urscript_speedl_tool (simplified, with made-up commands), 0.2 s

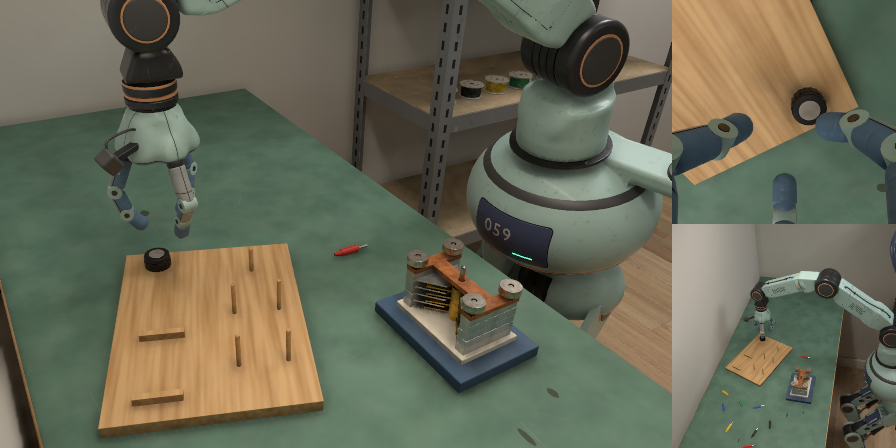R -198 404 678, 2 100 0, -65 1 76, 49, tips 0 -32 147, 28 16 147, -28 17 147. Base. Camera 497, 2 52 86, 100 -3 0

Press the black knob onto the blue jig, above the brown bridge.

speedl(in_tool([0.050, 0.078, 0.060, 0.00, 0.02, 0.00]), a=5)
rq_move(168)
set_thumb([0.000, 0.000, 0.000])
set_index([0.000, 0.000, 0.000])
set_middle([0.000, 0.000, 0.000])
set_base([0.000, 0.000, 0.00])
